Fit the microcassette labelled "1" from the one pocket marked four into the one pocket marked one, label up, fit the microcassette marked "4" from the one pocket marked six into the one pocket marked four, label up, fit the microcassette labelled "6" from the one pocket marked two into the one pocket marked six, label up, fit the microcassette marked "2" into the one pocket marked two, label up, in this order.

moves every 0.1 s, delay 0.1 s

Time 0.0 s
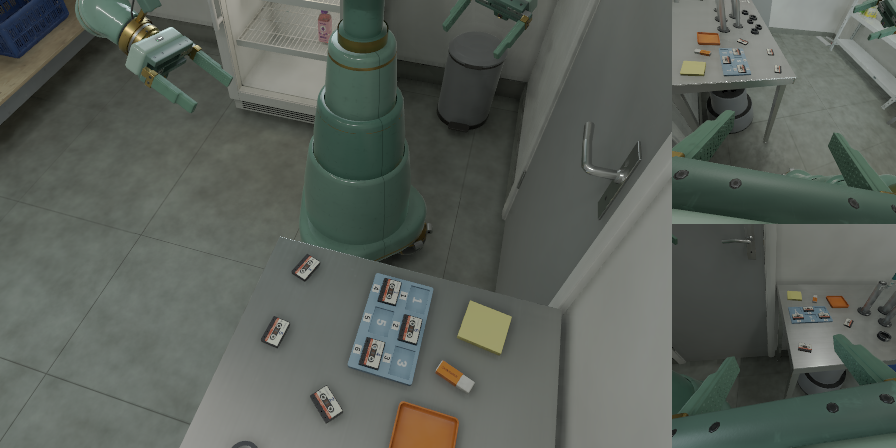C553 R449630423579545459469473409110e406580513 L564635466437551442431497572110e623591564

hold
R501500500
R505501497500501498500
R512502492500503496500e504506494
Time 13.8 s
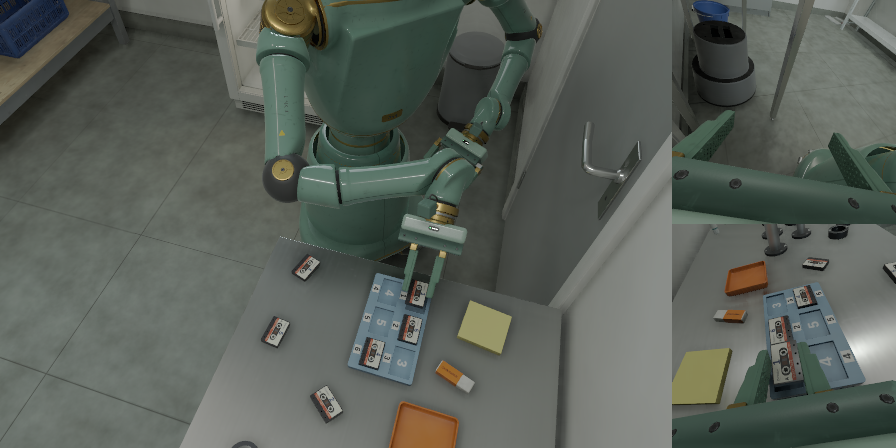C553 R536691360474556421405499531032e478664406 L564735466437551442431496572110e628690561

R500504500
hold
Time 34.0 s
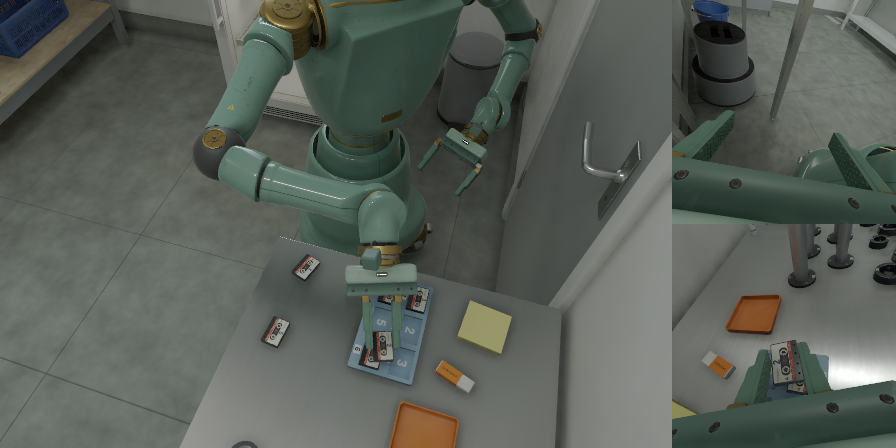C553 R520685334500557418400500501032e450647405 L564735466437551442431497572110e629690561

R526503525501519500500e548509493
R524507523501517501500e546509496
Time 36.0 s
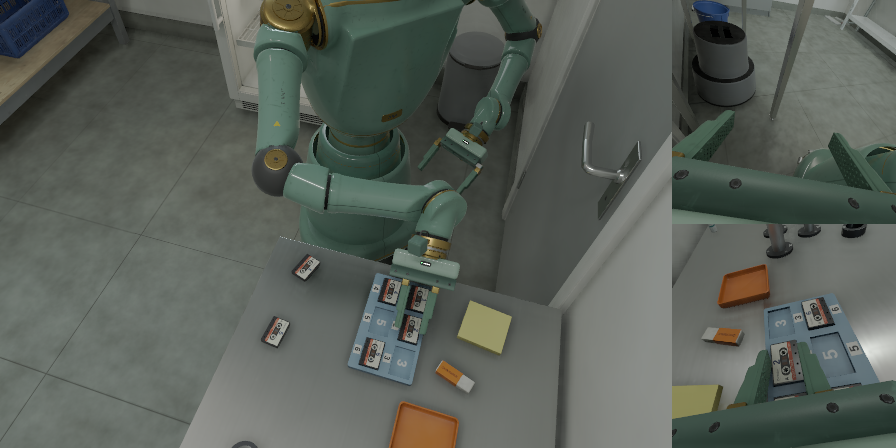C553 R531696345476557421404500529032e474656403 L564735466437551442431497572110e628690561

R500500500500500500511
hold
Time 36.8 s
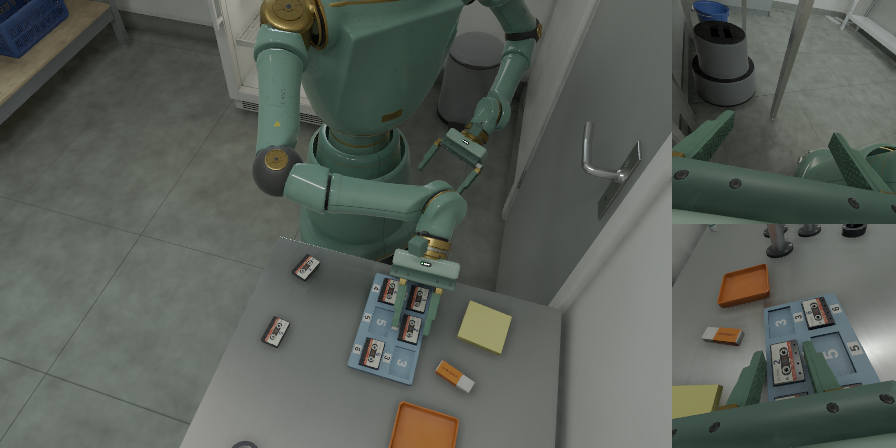C553 R531696345476557421404500529043e474656403 L564735466437551442431496572110e628690561

R500474503
R501467506500500500522
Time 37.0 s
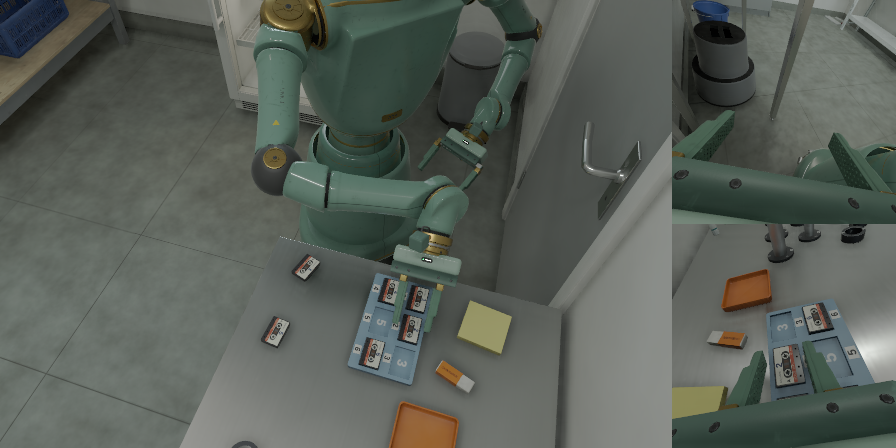C553 R531692345476557421404500529043e474655402 L564735466437551442431496572110e628690561

R503460511
R505458516501501500527e504484496
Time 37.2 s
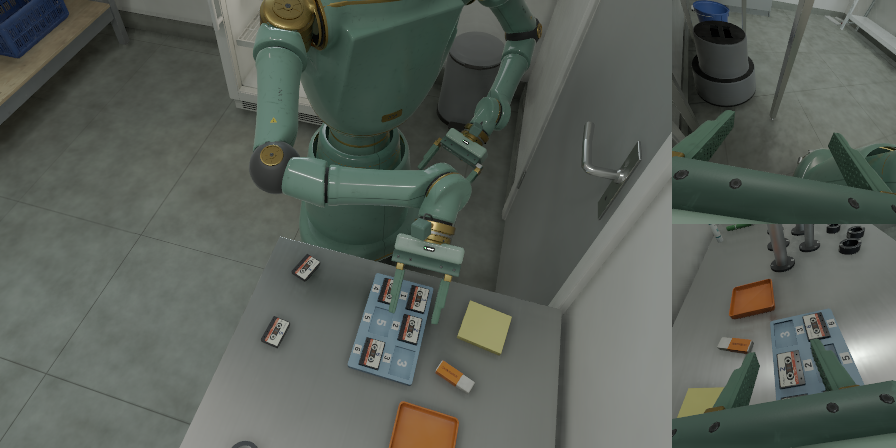C553 R532684347476557421404500529065e474653402 L564735466437551442431496572110e628690561

R505460517
R505465515500500500522
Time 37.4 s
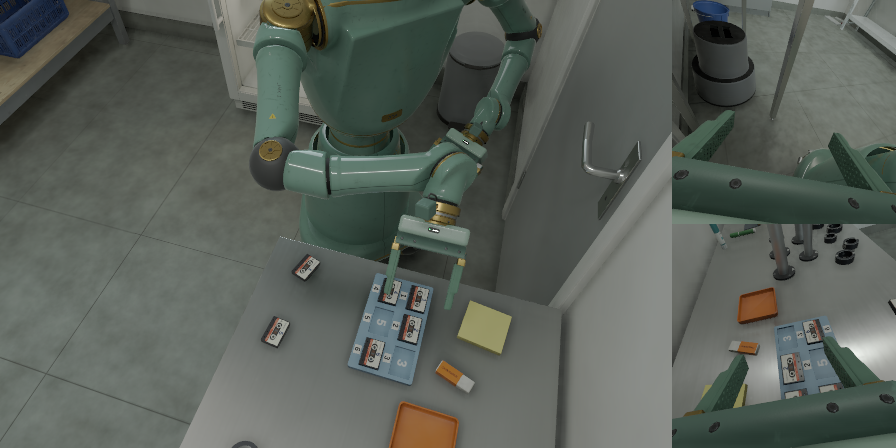C553 R533675350476557422404500529088e474650401 L564735466437551442431496572110e628690561

R504475511
R502483508
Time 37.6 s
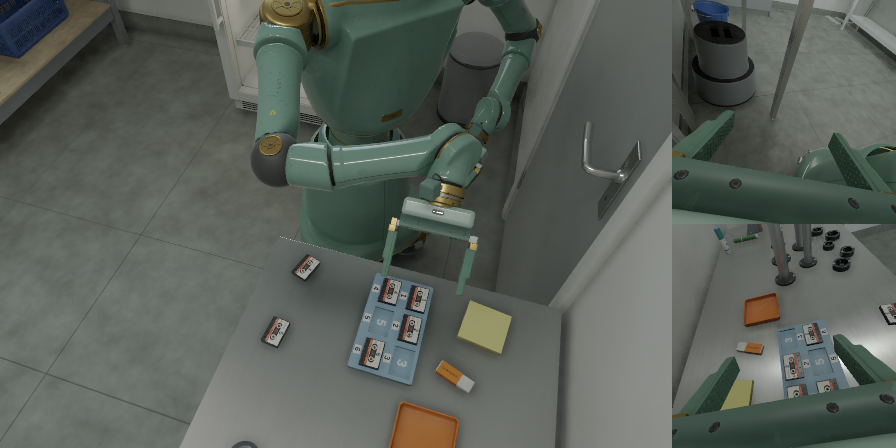C553 R534669353476557421404500529110e475647401 L564735466437551442431496572110e628690561

R501491504
hold
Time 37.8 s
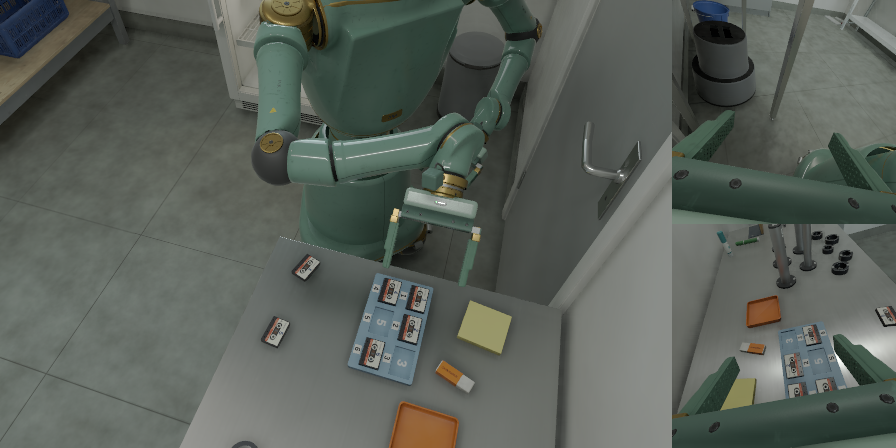C553 R534666354476557421404500529110e476646400 L564735466437551442431496572110e628690561

hold
hold
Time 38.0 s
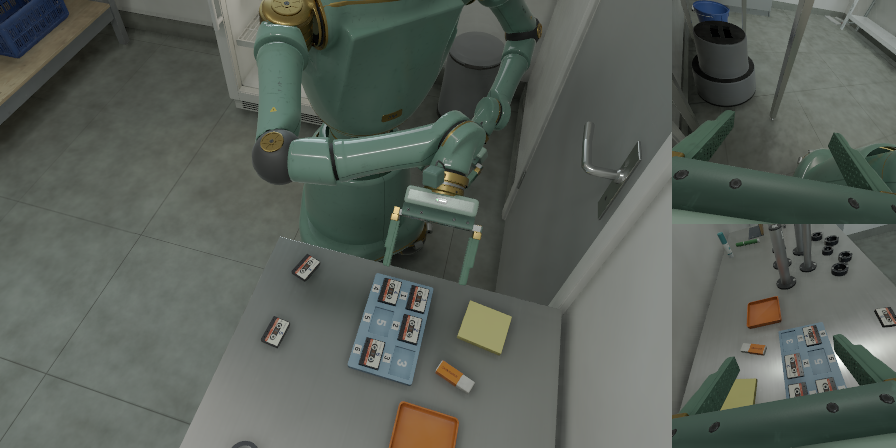C553 R534666354476557421404500529110e476645400 L564735466437551442431496572110e628690561

hold
hold
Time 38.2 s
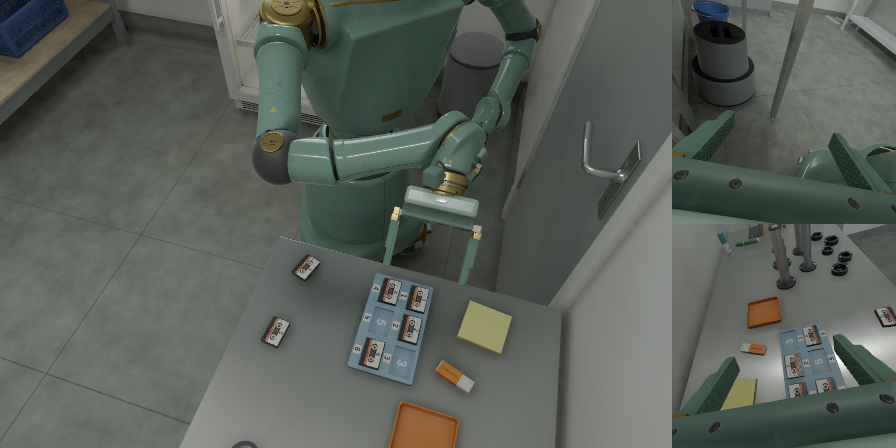C553 R534666354476557421404500529110e476645400 L564735466437551442431496572110e628690561

hold
hold
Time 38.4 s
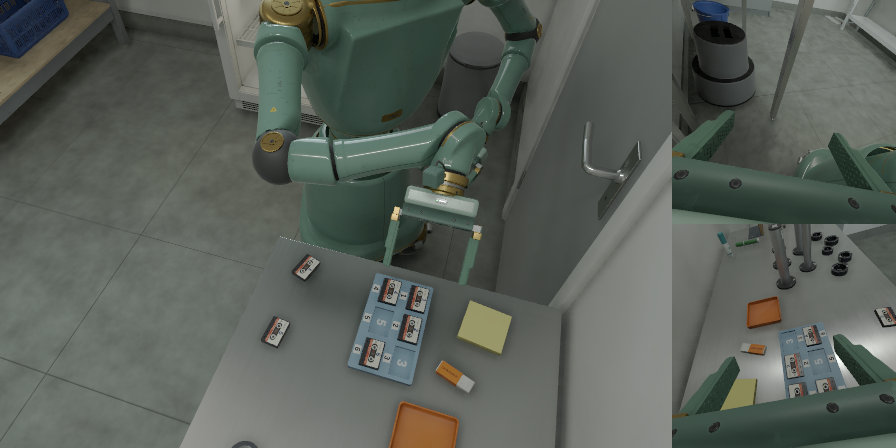C553 R534666354476557421404500529110e476645400 L564735466437551442431496572110e628690561

hold
hold
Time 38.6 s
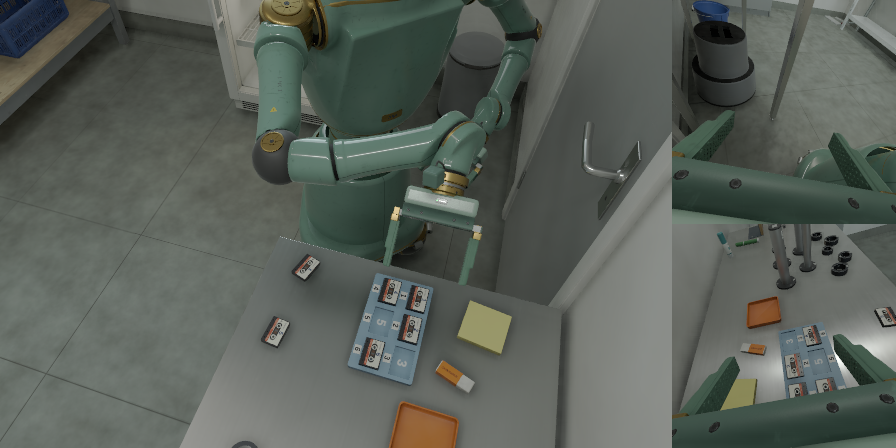C553 R534666354476557421404500529110e476645400 L564735466437551442431496572110e628690561

done
